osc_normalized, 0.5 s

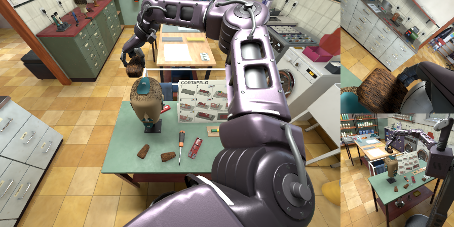R 585 -196 1349, 0 0 -100, 57 82 0, 50, tips 12 7 104, 20 70 105, 5 69 105, -9 36 47, -18 35 43. Base. Head -35 53. Camera 113 -45 1649, 49 -34 -80, -57 -82 0

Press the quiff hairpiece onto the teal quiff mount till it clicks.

[-0.131, -0.049, -0.319, 0.006, 0.021, 0.013, 0.14, 0.000, 0.000, 0.000, 0.000, 0.000, 0.000, 0.000, 0.000, 0.000, 0.000, 0.000, 0.000, 0.000, 0.000, 0.000, 0.000, 0.000, 0.000, 0.000, 0.000]
